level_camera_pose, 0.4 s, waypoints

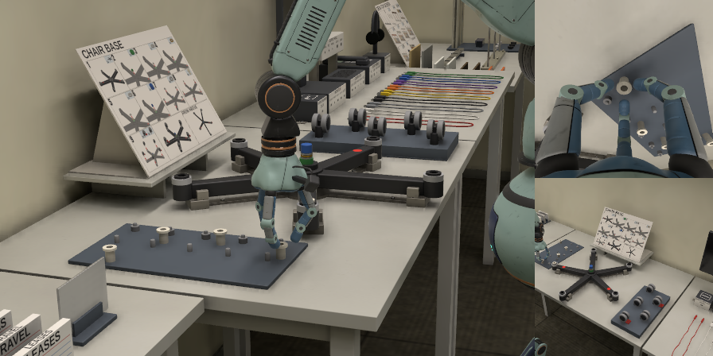R 11 532 1464, 0 100 0, -99 0 -11, 33, tips 0 -24 146, 21 12 147, -21 13 146. Base. Camera 582, -1 28 96, 100 2 0
R503633616500600500401500489033t500500500i500500500m500500500 B500500500

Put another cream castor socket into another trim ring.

R503636616500600500401500489022t500505500i495497500m503497500
